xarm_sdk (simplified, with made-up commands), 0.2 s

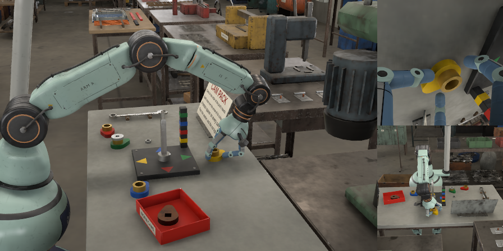R 520 74 17, -39 20 -90, -80 41 43, 59, tips 0 -18 133, 41 24 147, -41 24 147. Base. Camera 186 -1155 640, 17 91 -38, 98 -19 0
arm.set_servo_cartesian([520.0, 74.2, 17.1, 154.4, -0.1, -117.0])
arm.set_gripper_position(355)
arm.move_thumb(0.0, -17.6, 132.8)
arm.move_index(41.3, 23.9, 146.6)
arm.move_middle(-41.4, 24.0, 146.8)
base.move(0.0, 0.0, 0.0)

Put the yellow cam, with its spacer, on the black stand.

arm.set_servo_cartesian([517.4, 75.4, 9.1, 154.5, 0.0, -117.0])
arm.set_gripper_position(357)
arm.move_thumb(0.0, -17.0, 132.9)
arm.move_index(41.2, 24.0, 146.7)
arm.move_middle(-41.3, 24.0, 146.8)
